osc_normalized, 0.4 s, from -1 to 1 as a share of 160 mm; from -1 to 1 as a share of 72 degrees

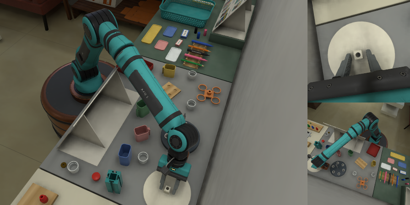R 920 -376 21, 12 -46 -88, -97 -24 0, 38. Base. Camera 1049 -690 932, -35 52 -78, 81 58 3

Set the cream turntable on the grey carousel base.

[-0.003, 0.000, 0.000, -0.006, -0.001, 0.000, 0.55, 0.000, 0.000, 0.000]
